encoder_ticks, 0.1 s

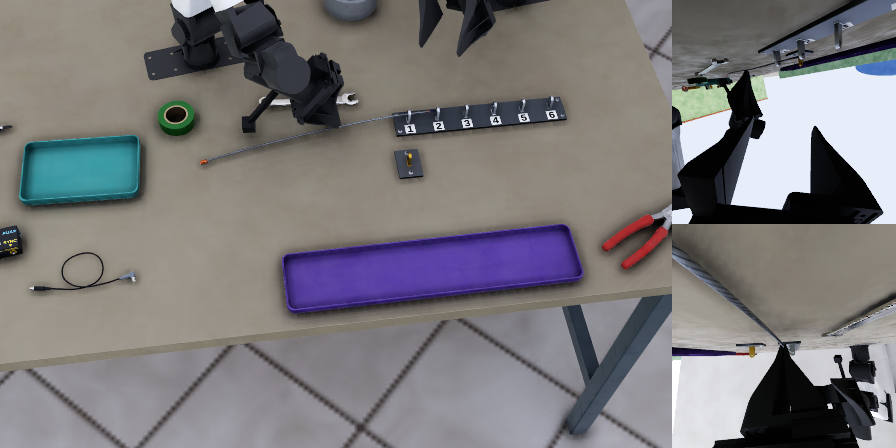R joints 21 -12 148 10 48 -52, 294 -116 28, 15 77 -62, -99 11 -11, 1. L joints 56 -53 172 -17 96 -19, 245 86 110, 63 -75 -20, 76 55 34, 75. Camera 1228 -395 1244, -51 16 -84, 27 96 1
2289,1916,3729,2158,2599,1451,1,2681,1442,4000,1860,3137,1827,75

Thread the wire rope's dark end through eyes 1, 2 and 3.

2307,1925,3724,2146,2609,1466,1,2681,1442,4000,1860,3137,1827,75
